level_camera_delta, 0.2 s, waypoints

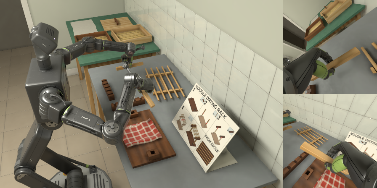R -19 896 1276, -16 91 39, 87 -6 49, 19, tips 15 29 124, 24 61 126, 6 63 126, -10 42 58, -21 41 53. L -128 1057 1846, 1 100 0, 39 0 -92, 18, tips 15 -29 124, 23 -61 126, 6 -62 125, -10 -43 56, -22 -42 51. Base. Camera 1166, -2 59 81, 100 3 0

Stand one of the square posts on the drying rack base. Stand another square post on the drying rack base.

R501500500500500500485t502507498i499495498m500498499r500500499l500500500 L501500500500500500485t500489497i499505498m500505498r500500500l500500500 B496447524
